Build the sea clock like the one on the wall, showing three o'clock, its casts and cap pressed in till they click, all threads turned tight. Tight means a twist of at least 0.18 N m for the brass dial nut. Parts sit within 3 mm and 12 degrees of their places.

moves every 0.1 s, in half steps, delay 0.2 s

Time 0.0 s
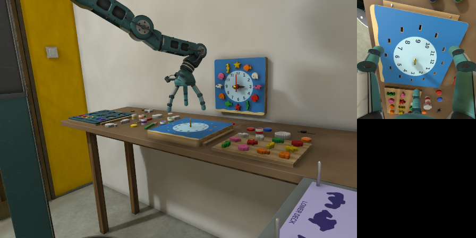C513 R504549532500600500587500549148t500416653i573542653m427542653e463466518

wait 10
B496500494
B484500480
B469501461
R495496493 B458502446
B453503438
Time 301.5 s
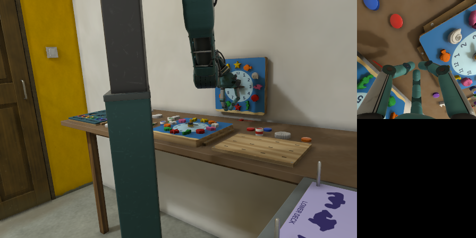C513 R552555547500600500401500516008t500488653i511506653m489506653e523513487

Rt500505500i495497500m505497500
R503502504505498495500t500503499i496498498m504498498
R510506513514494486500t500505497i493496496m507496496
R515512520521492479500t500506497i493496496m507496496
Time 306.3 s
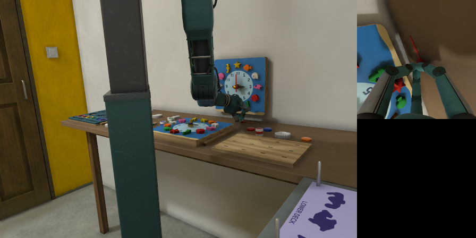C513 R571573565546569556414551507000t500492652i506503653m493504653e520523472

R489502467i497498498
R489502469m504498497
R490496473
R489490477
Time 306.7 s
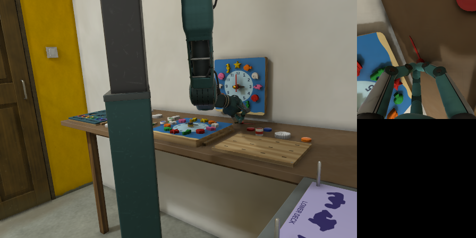C513 R569573559546569556414551507000t500492652i506504652m493504653e518526465

R487482480
R487478482
R490482487
R495490493
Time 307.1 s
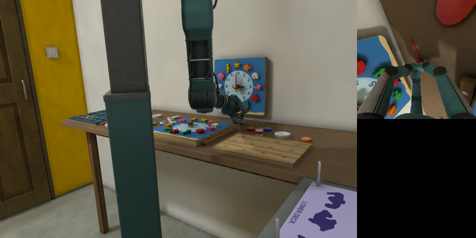C513 R567571554546569556414551507000t500492652i507504652m493504653e517528459

hold
hold
hold
R497484496493504509500
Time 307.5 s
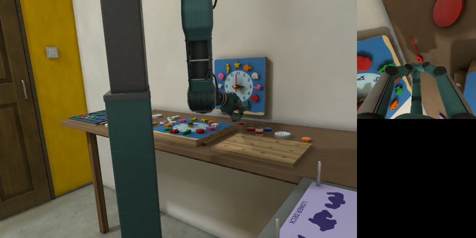C513 R566568552546569556414551507000t500492652i507504652m493504653e516528456

R495470493484508517500
R492462489479508521500
R490464487477510524500
R490466487476510526500
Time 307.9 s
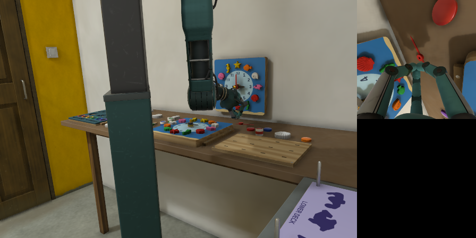C513 R565565551542576549411545507000t500492652i507504652m493504653e517528458

R490470487476510526500
R492474487475510524500
R490476487475510524500
R492478487478510526500
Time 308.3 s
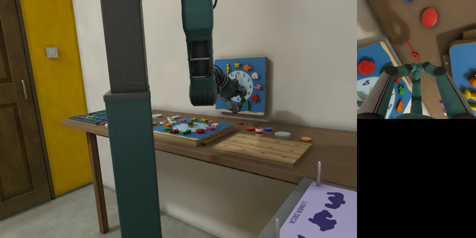C513 R562558548530590533405529507000t500492652i507504652m493504653e518526465

R492484487478510526500
R492488487475510524500
R492490489475510524500
R492494489479510521500
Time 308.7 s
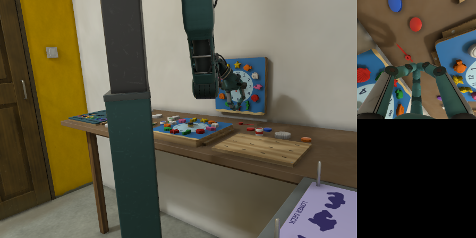C513 R560555544515598515401513510000t500492652i507504652m493504653e521521474

R493496491483508519500
R497498494490506512500
hold
R500500498
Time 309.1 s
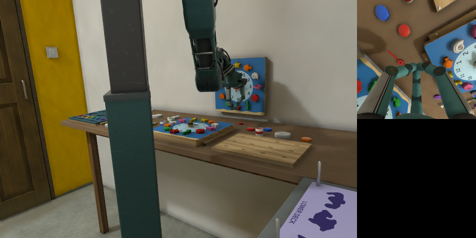C513 R558554542501600501401501515000t500492652i507504652m493504653e525516482

hold
Rt500503499
Rt500492504i506504503m494503503
Rt500471507i523513507m477513507
Rt500441506i544526507m452528506
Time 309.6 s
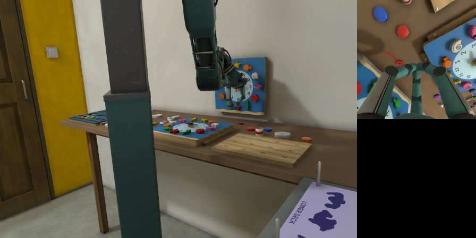C513 R558554542500600500401500516000t500492652i507504652m493504653e526515483

Rt500440500i558533500m439535498
Rt500457495
Rt500476493i526515493m474515492
Rt500486495i513507494
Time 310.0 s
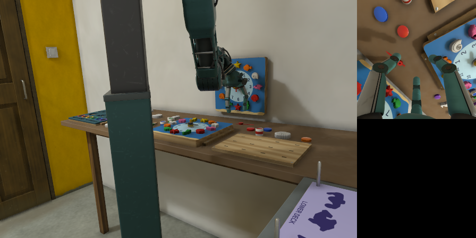C513 R558554542500600500401500516095t500440660i545526661m452528661e526515483

Rt500492497
Ri504502498
Rt500500499i500500499m500500499
Rt500508501i497498500m503498500
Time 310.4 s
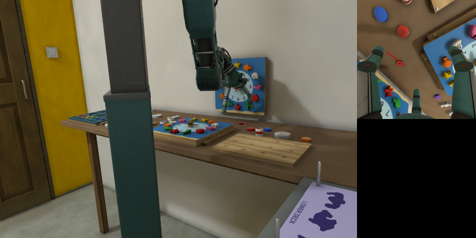C513 R558554542500600500401500516148t500414652i573542653m427542653e526515483

R500504500t500513501i492496500m508496500
R500506500t500513500i490494500m510494500
Rt500509500i491495500m510495500
Rt500506499i491495499m509495499
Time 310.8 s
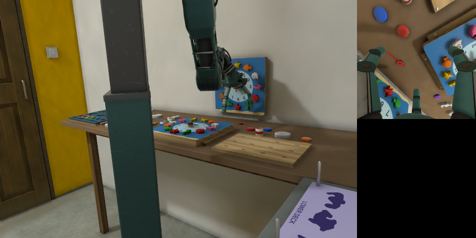C513 R558554542500600500401500516144t500421653i570540653m430540653e526516483

Rt500505500i491495500m509495500
Rt500504500i491495500m510494500
Rt500506500i490494500m510494500
Rt500507500i490494500m510494500
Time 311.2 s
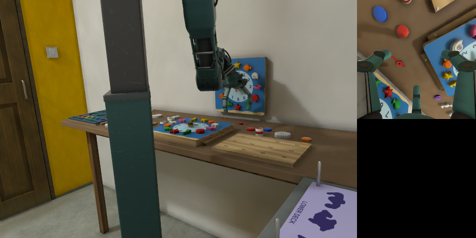C513 R558554542500600500401500516118t500432652i558533653m442533652e526516483

Rt500508500i490494500m510494500
Rt500508500i490494500m510494500
Rt500508500i490494496m510494496
Rt500508500i490494492m510494491
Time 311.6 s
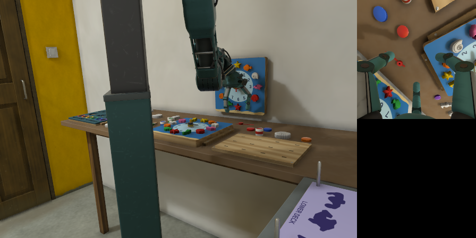C513 R558554542500600500401500516095t500439653i546527653m454527653e526516483

Rt500508500i490494488m510494487
Rt500511497i490494487m510494487
Rt500512493i490494491m510494492
Rt500512489i491495495m509495496
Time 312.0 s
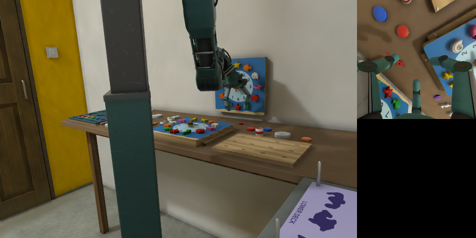C513 R558554542500600500401500516068t500449653i533519645m468519644e526516483

Rt500512487i498499499m503498499
Rt500511491i496498500m503498500
Rt500509495
Rt500506498
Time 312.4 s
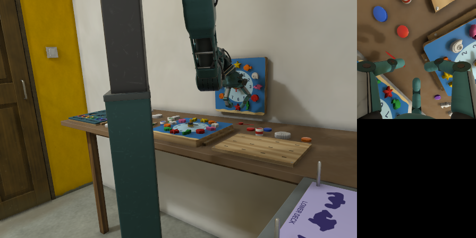C513 R558554542500600500401500516042t500465642i523513636m478513636e526516483

Rt500500501i499499499m501499499
Rt500497501i494497497m506497497
Rt500503500i500500499m501500500
Rt500504499i501501501
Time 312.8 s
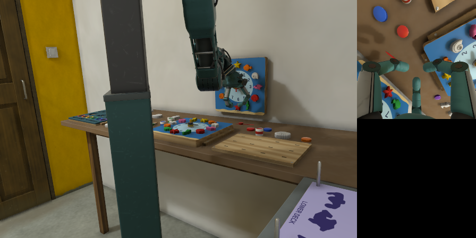C513 R558554542500600500401500516033t500474637i521512637m479512637e526516483

hold
hold
hold
hold
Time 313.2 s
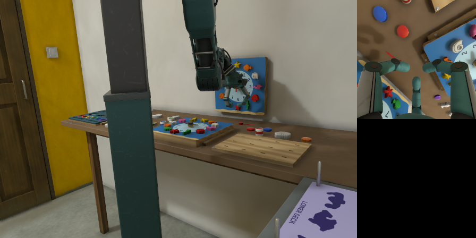C513 R558554542500600500401500516031t500476637i521512637m480511636e526516483

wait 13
R490502485
R478504473500498500500
R477510471500494500500
R485516482500490500500
R505526507500482500500
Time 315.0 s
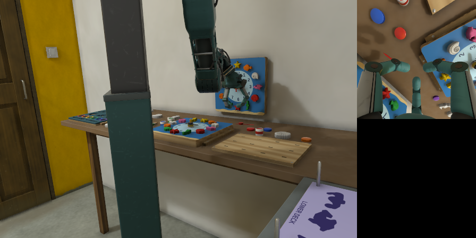C513 R556555539500600500401500516031t500476637i521512637m480512636e524517481

R525534533500472500500
R542536550500470500500
R547532558500472500500
R552526561500482500500
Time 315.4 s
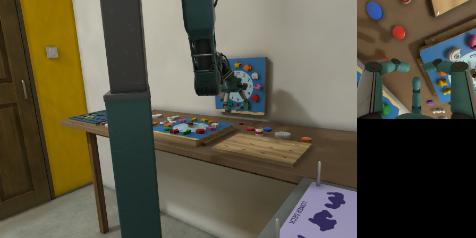C513 R556560540500600500400500503031t500476637i521512637m480512636e524519478

R552522561
R540526551
R527534534
R513530516
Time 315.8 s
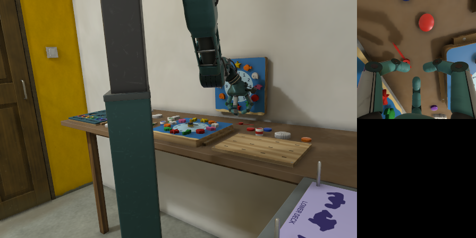C513 R566566552500600499401500489031t500476637i521512637m480512636e530511488

R505518505
R502510500
R500506500
hold
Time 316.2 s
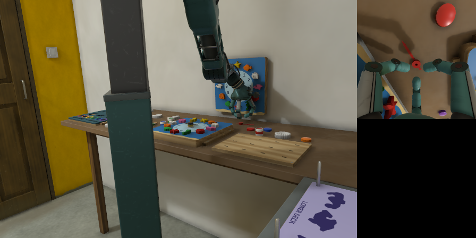C513 R570572557500600499401500489031t500476637i521512637m480512636e532507493

hold
hold
hold
R500514500
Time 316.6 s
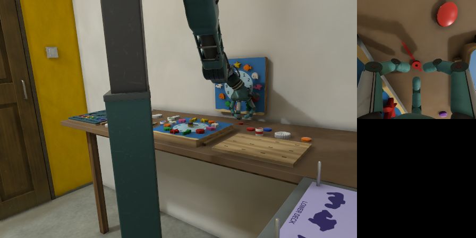C513 R570573557500600500401500489031t500476637i521512637m480512636e532507493

R500530500
R500532500
R498524502
R498512500
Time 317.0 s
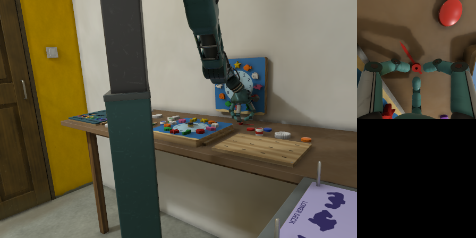C513 R570576557500600499401500489031t500476637i521512637m480512636e532506493

R500504500
hold
Rt500503500i497498500m502499500
Rt500508500i493496500m504498500
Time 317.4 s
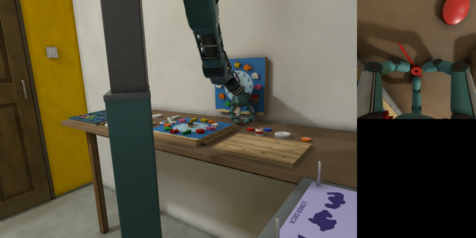C513 R570579557500600500401500489031t500476637i521512637m480512636e533505494

Rt500510500m504497500
Rt500504500m504497500
Rt500503500i496498500m504497500
Rt500499499i499499499m501499499
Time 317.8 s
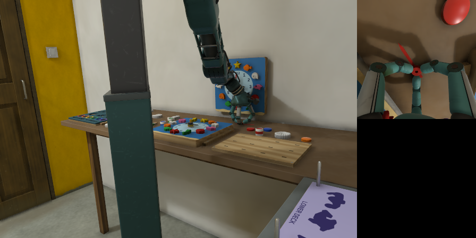C513 R570579557500600500401500489018t500484637i515509637m483510637e533505494

Rt500502498i496498497m503498497
Ri495497496m504498496
Rt500503498
R500492500m505497498
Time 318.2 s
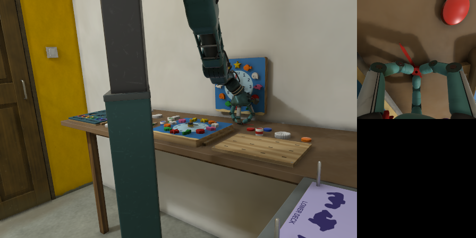C513 R570579557500600500401500489016t500484636i514508636m485509636e533505494

R500482498t500504498i495497497m505497497
R497468496i494497497m506496497
R492458489t500505497i494496496m507496496
R483434482
